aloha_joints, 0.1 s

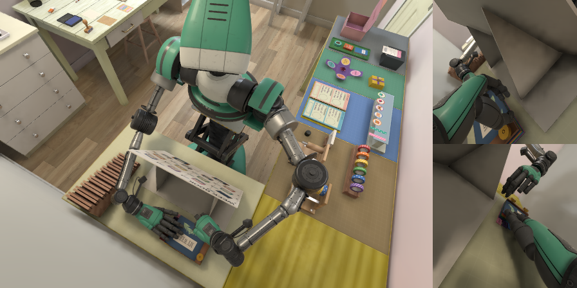R joints 63 3 -44 45 93 -71 -79, 569 84 774, -6 38 -92, -7 92 38, 29, tips 55 104 75, 27 143 98, 4 153 102, -17 145 98, -40 123 85. L joints 103 58 -106 80 139 -75 -92, 499 243 854, -5 -10 -99, 22 97 -11, 29, tips 15 -26 124, 24 -70 125, 6 -70 125, -10 -40 66, -21 -39 60. Torso joints 198. Base. Camera 620 309 1739, -44 -23 -87, -54 84 5
[1.793, 1.009, -1.853, 1.401, 2.421, -1.311, -1.611, 0.31, 0.015, -0.026, 0.124, 0.024, -0.070, 0.125, 0.006, -0.070, 0.125, -0.010, -0.040, 0.066, -0.021, -0.039, 0.060, 1.095, 0.056, -0.765, 0.793, 1.629, -1.241, -1.378, 0.31, 0.055, 0.104, 0.075, 0.027, 0.143, 0.098, 0.004, 0.153, 0.102, -0.017, 0.145, 0.098, -0.040, 0.123, 0.085, 0.198, 0.000, 0.000, 0.000]

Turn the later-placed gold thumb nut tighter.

[1.790, 1.005, -1.859, 1.322, 2.440, -1.366, -1.665, 0.33, 0.015, -0.023, 0.124, 0.024, -0.070, 0.125, 0.006, -0.070, 0.125, -0.010, -0.040, 0.067, -0.021, -0.039, 0.060, 1.121, 0.032, -0.809, 0.739, 1.582, -1.246, -1.354, 0.16, 0.055, 0.104, 0.074, 0.027, 0.145, 0.093, 0.006, 0.131, 0.121, -0.016, 0.136, 0.107, -0.040, 0.123, 0.085, 0.197, 0.000, 0.000, 0.000]
